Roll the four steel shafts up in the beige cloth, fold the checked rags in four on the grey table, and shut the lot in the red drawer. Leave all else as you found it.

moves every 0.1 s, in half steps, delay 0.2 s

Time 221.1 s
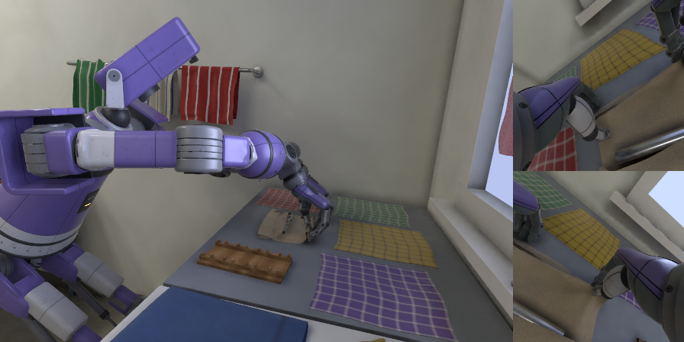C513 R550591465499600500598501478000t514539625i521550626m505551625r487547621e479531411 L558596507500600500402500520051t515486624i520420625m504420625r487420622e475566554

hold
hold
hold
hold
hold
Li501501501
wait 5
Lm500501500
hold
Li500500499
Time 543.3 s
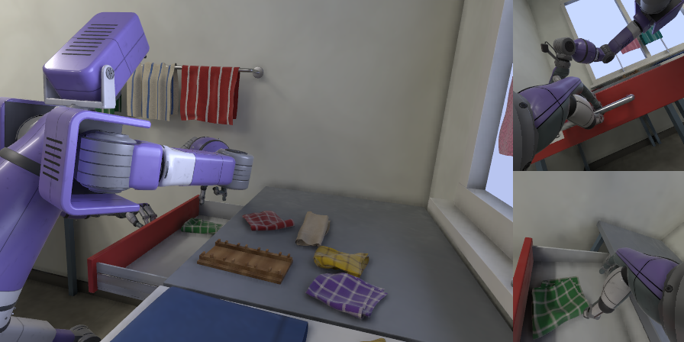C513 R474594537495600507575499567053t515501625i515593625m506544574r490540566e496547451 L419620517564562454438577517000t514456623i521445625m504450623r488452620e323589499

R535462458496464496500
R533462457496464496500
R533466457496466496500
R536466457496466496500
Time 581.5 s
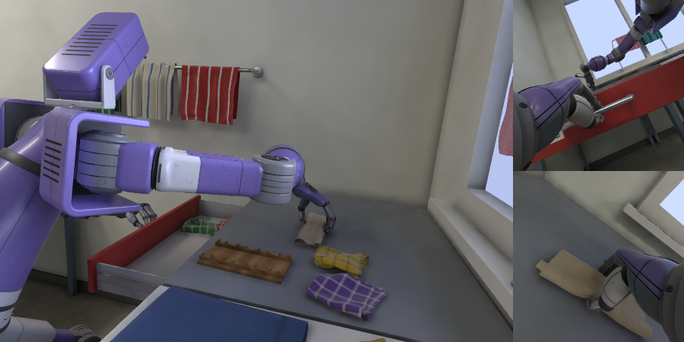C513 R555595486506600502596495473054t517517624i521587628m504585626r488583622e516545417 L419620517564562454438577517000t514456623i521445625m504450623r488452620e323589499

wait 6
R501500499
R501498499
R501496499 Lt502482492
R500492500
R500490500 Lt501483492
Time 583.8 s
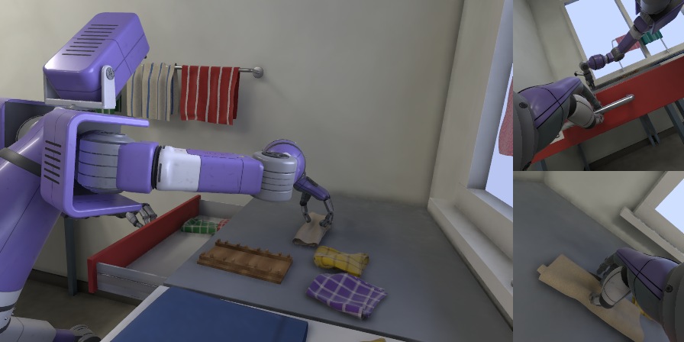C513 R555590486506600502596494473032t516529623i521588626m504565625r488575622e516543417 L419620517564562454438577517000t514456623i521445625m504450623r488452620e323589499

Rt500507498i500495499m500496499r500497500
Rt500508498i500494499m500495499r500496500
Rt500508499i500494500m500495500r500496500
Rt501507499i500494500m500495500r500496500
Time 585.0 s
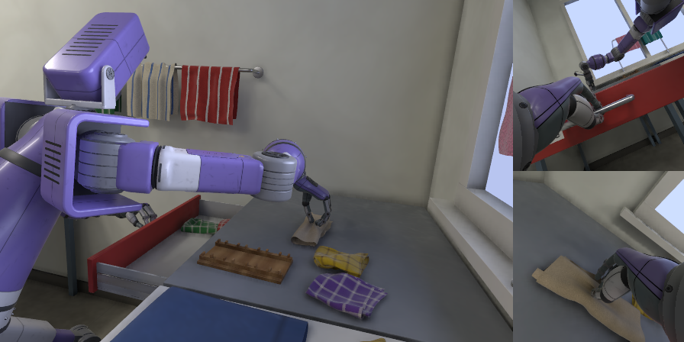C513 R555591486506600502596494473009t515537624i521570625m504552626r488560622e516543417 L419620517564562454438577517000t514456623i521445625m504450623r488452620e323589499

Rt500504500i501496500r500494499
Rt500505500i501495500r500494499
Rt500505500i500495500r500495500
Rt500505500i500495500r500496500
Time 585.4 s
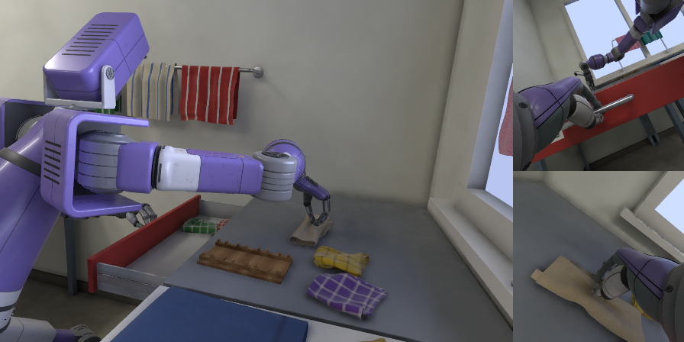C513 R556590486506600502596494473000t515541625i521565625m504548626r488553622e516543417 L419620517564562454438577517000t514455622i521445625m504449623r488452620e324589499

Rt500505499i500495500r500497500
Rt499500500i500494500m500507501r500506500
Rt499490500i500501500m500511501r500510500
Rt500486500i500508500m500515500r500515501
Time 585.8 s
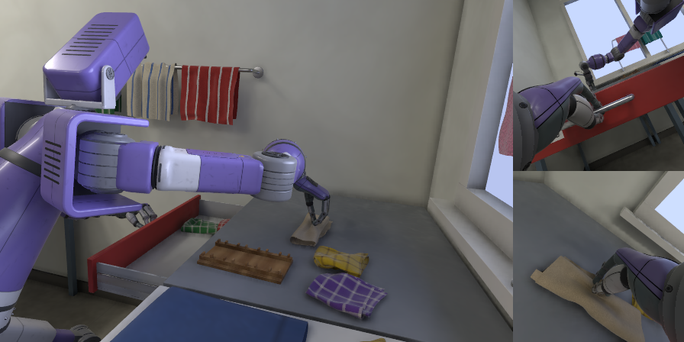C513 R555591486506600502596494473000t516545625i521558626m504549627r488548622e516543417 L419620517564562454438577517000t514455622i521445625m504449623r488452620e324589499

Rt500483499i500514500m500515499r500515500 Lt501484493
Rt500480499i500517500m500516499r500515500
Rm500512499
Rm500508499r500510500
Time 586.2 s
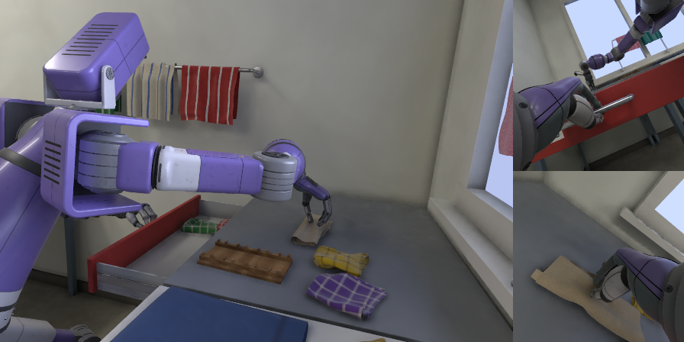C513 R555591486506600502596494473022t515529625i521567626m504566626r488565622e516543417 L419620517564562454438577517000t514455622i521445625m504449623r488452620e324589499

hold
hold
hold
hold
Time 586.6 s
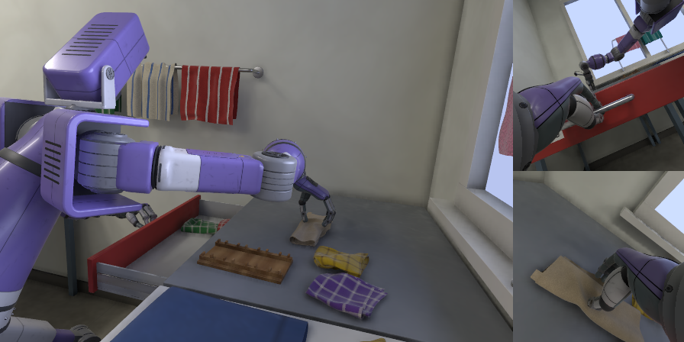C513 R555590486506600502596494473044t515517624i521577625m504577625r488577622e516543417 L419620517564562454438577517000t514455622i521445625m504449623r488452620e324589499

hold
hold
hold
hold
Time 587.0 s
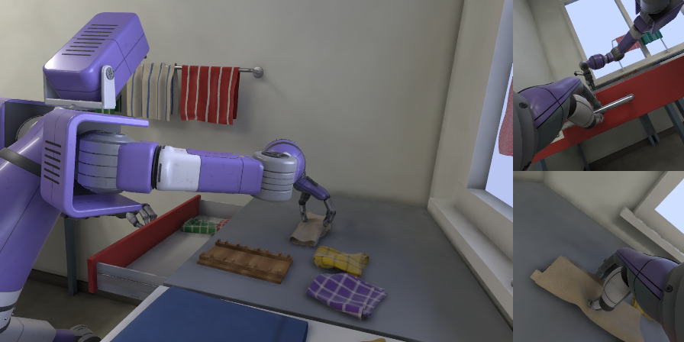C513 R555590486506600502596494473045t515517624i521577625m504577625r488578622e516543417 L419620517564562454438577517000t514455622i521445625m504449623r488452620e324589499

hold
hold
R500496500
R500492500
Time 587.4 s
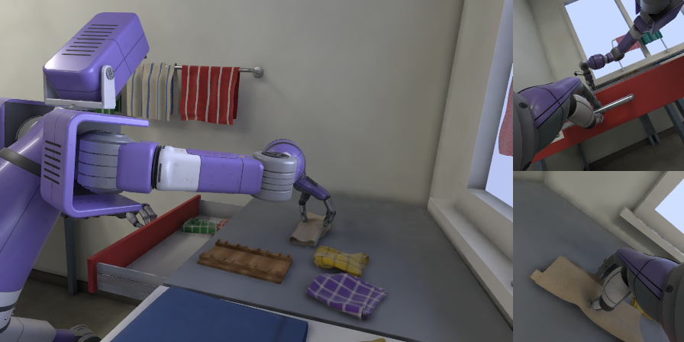C513 R555590486506600502596494473045t515517624i521577625m504577625r488578622e516543417 L419620517564562454438577517000t514455622i521445625m504449623r488452620e324589499

R500482500
R499476499
R501470493500494500500
R503470486499488501500
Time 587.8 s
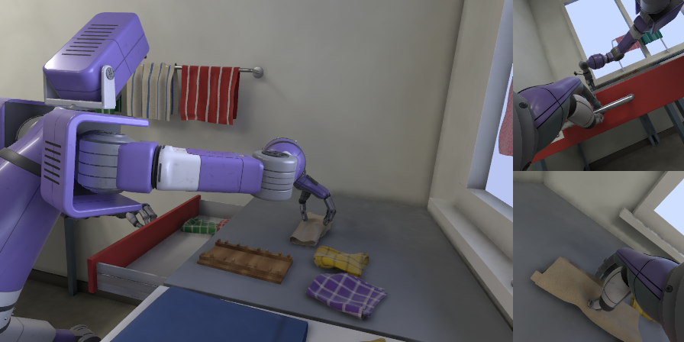C513 R555588486506600502596494473045t515517624i521577625m504577625r488578622e516542417 L419620517564562454438577517000t514455622i521445625m504449623r488452620e324589499

R503478486499490501500
R501490493
R500500500500498500500
Li499508497
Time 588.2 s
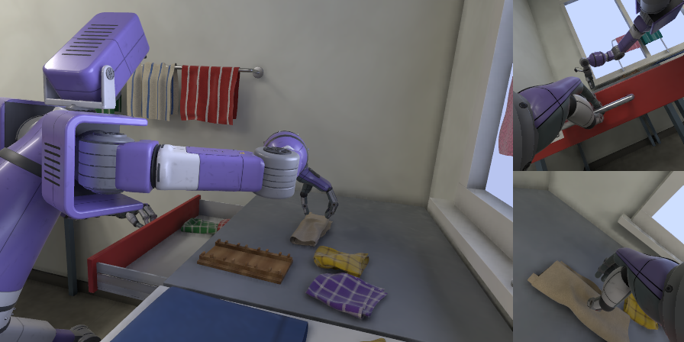C513 R556583484506600502598495479045t515517624i521577625m504577625r488578622e517540413 L419620517564562454438577518000t514455622i521444625m504449623r488452620e324589499

hold
R500500497
R503496486500490500500
R505492472499476501500
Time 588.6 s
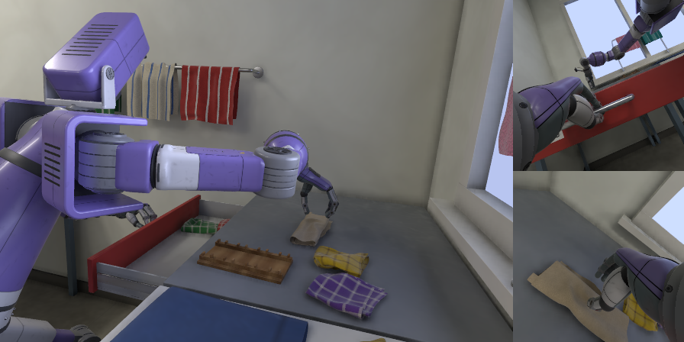C513 R556583484506600502598495479045t515517624i521577625m504577625r488578622e517540413 L419620517564562454438577518000t514455622i521445625m504449623r488452620e324589499

R506492462499468504500
R506494462499466504500
R508494460497466503500
R508492460497464503500
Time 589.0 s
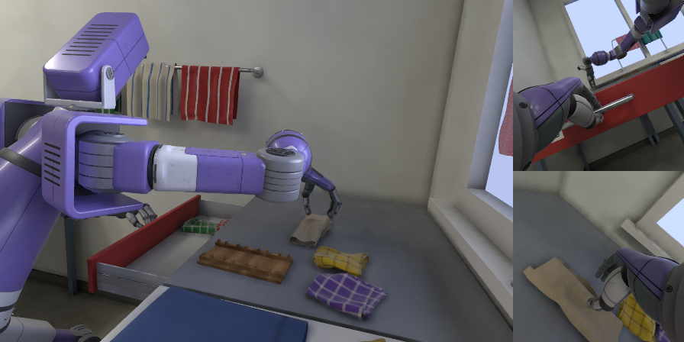C513 R557582478504600502600496496045t515517624i521577625m504577625r488578622e518540402 L419620517564562454438577518000t514455622i520445625m504449623r488452620e324589499

R508492457499464504500e497490431
R508494457500464503500
R508494460500466503500
R506496459499466501500
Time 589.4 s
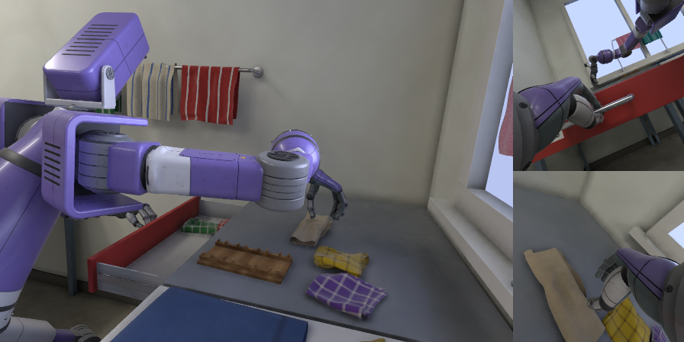C513 R558581470502600501598498521045t515517624i521577625m504577625r488578622e518539388 L419620517564562454438577518000t514455622i520445625m504449623r488452620e324589499

R508498457499464501500
R508502457499466501500
R508504457500466503500 Lt500485494
R506506456501464501500
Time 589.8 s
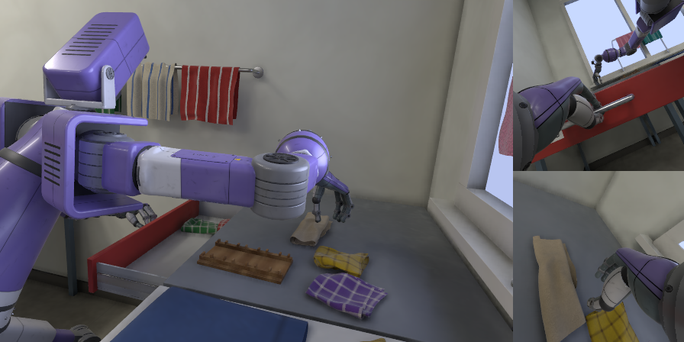C513 R559580462501600500589499545045t515517624i521577625m504577625r488578622e516539376 L419620517564562454438577518000t514455622i520445625m504449623r488452620e324589499

R506506456500464500500
R506506456500466500500
R506506456500466500500
R506506456500466500500
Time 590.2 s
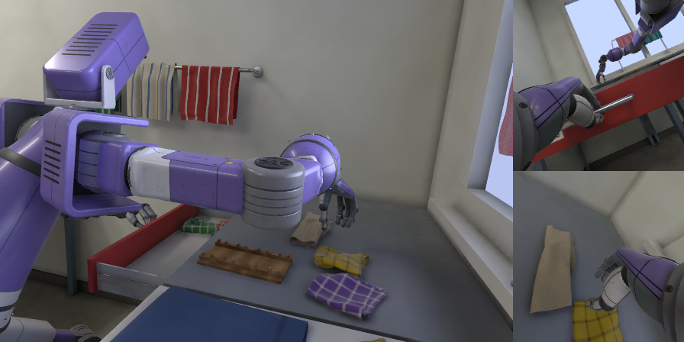C513 R561581453500600500575500566045t515517624i521577625m504577625r488578622e512538366 L419620517564562454438577518000t514455623i520444625m504449623r488452620e324589499

R506506456500464500500
R506506459503466500500
R505506463503470500500
R507504467500474500500
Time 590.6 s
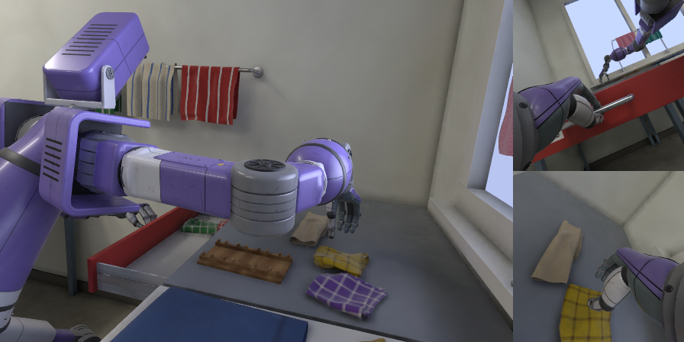C513 R562582444500600501557499582045t515517624i521577625m504577625r488578622e509538360 L419620517564562454438577518000t514455623i520444625m504449623r488452620e324589499

R505502474500480500500
R504502479500484500500
R501502484500488500500
R501502490500492500500
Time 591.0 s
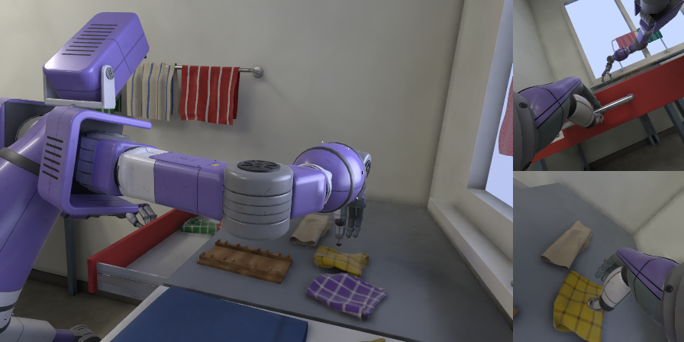C513 R563583438500600502542498591045t515517624i521577625m504577625r488578622e507538357 L419620517564562454438577518000t514455623i520445625m504449623r488452620e324589499

R501502496500496500500
hold
hold
hold
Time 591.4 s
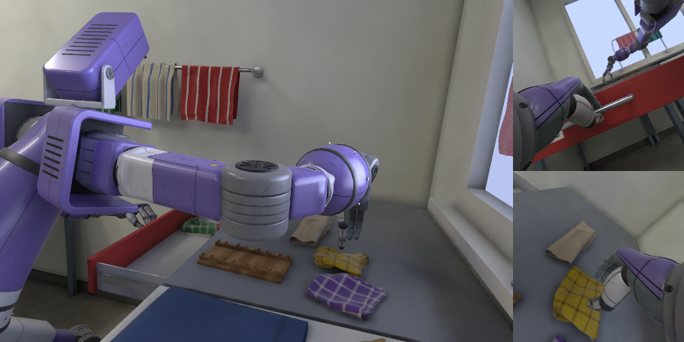C513 R563583436500600502537498593045t515517624i521577625m504577625r488578622e507538357 L419620517564562454438577518000t514455623i520445625m504449623r488452620e324589499

Rt500497501i499504501m500497499r500499500
Rt500489501i498513501m501483489r500489496
Rt500479500i496520500m502470470r501469479
Rt500476498i495520498m502472461r502465459
Rt500482497i496516497m502487466r502478455
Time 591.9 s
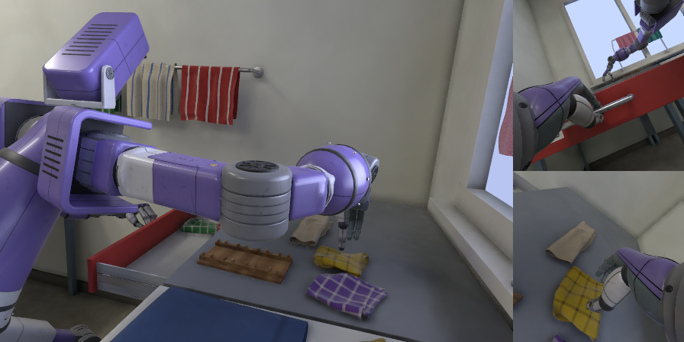C513 R563584436500600502537498593052t515506625i519590627m504558612r488563615e507538357 L419620517564562454438577518000t514455623i520444625m504449623r488452620e324589499

Rt500490498m501496479r501492470
hold
Rm500499496r500500494
Rr500501496
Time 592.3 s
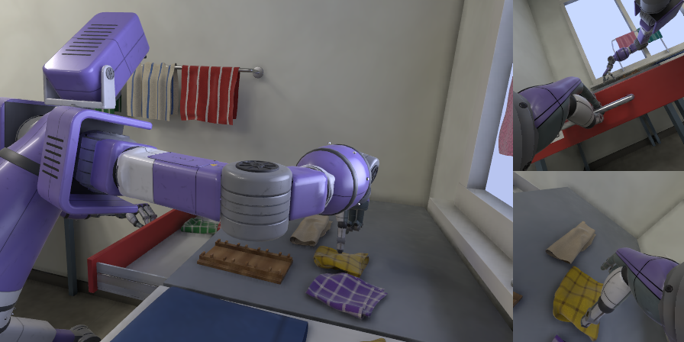C513 R563583436500600502537498593072t515487623i515606624m506544576r490539570e507538357 L419620517564562454438577518000t514455623i520444625m504449623r488452620e324589499

Rt500502501i500498501m500500499
R499502499t500508502i500493502
R499504499t500512502i500489502
R499508499t500514501i500488501 Lt500485493
